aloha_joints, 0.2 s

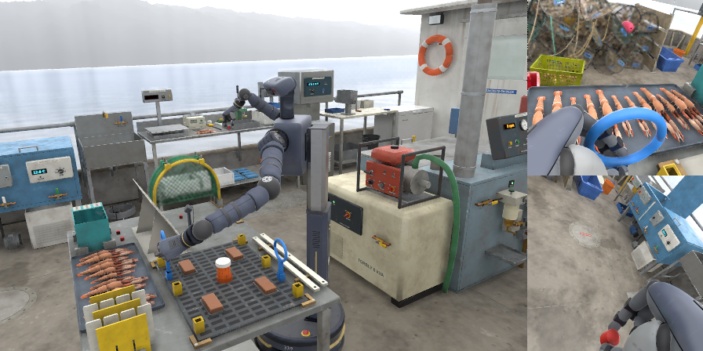R joints 87 67 -51 112 79 -94 35, 500 -318 425, 0 0 -100, 100 9 0, 5, tips 15 33 124, 15 61 125, 7 45 64, -10 41 58, -22 41 52. L joints 137 114 -141 54 138 -47 -19, 352 744 132, 52 -51 -69, -70 -72 0, 6, tips 15 -36 124, 23 -56 126, 6 -58 125, -10 -43 56, -22 -42 51. Torso joints 792. Base. Camera -417 1892 829, 29 -91 -29, -96 -29 -3
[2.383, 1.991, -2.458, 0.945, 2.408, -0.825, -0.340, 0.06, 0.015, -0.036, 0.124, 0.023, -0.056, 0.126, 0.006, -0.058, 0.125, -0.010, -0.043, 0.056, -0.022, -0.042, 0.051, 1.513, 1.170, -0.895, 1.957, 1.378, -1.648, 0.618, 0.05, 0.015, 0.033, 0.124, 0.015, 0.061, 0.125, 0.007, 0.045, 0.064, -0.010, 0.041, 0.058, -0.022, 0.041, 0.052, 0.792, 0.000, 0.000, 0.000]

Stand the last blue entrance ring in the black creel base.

[2.385, 1.989, -2.463, 0.943, 2.407, -0.821, -0.339, 0.00, 0.018, -0.059, 0.115, 0.021, -0.043, 0.121, 0.006, -0.048, 0.121, -0.011, -0.042, 0.056, -0.021, -0.041, 0.052, 1.514, 1.168, -0.895, 1.957, 1.378, -1.648, 0.619, 0.00, 0.015, 0.041, 0.122, 0.016, 0.054, 0.123, 0.007, 0.045, 0.064, -0.011, 0.041, 0.058, -0.021, 0.040, 0.053, 0.792, 0.000, 0.000, 0.000]
